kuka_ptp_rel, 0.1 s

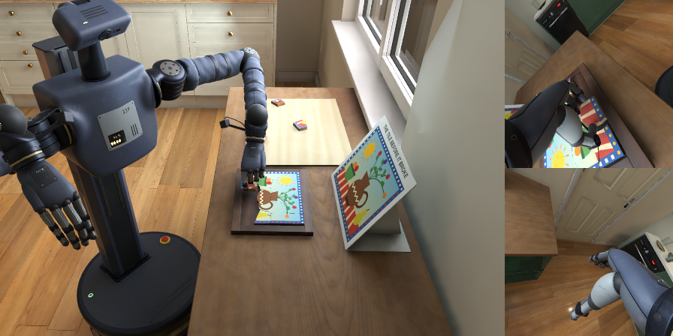R joints 108 78 -67 125 -91 95 -134, 420 -321 313, 0 0 -100, 100 0 0, 96, tips 15 -12 123, 21 106 124, 4 106 125, -13 107 122, -28 104 102. L joints 65 82 -79 129 87 -45 -13, 395 241 41, -1 0 -100, -55 84 0, 31, tips 16 -16 108, 16 -79 110, 6 -45 63, -10 -43 56, -22 -42 51. Torso joints 594. Base. Camera 1071 -532 891, -51 60 -61, 77 64 -1

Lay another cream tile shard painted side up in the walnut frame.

L: PTP_REL {A1 -0.30, A2 -0.06, A3 -0.11, A4 -0.69, A5 1.17, A6 0.22, A7 -0.72}
L: GRIP(16.2)
